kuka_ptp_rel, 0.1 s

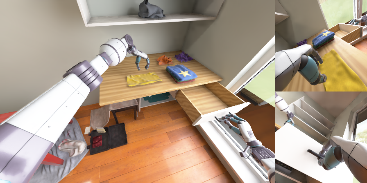R joints 2 51 10 77 17 48 37, 564 -664 706, 87 19 -44, 44 9 90, 0, tips 22 51 152, 31 64 153, 7 65 152. L joints 107 6 -61 33 95 -73 -55, 962 -48 899, -7 -8 -99, -25 97 -6, 46, tips 21 -25 153, 30 -91 155, 6 -91 154. Torso joints 399. Base. Head 0 46. Camera 230 -1 1351, 69 0 -72, 0 -100 0

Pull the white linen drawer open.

R: PTP_REL {A1 -0.34, A2 -0.01, A3 0.22, A4 0.06, A5 0.03, A6 0.16, A7 0.01}
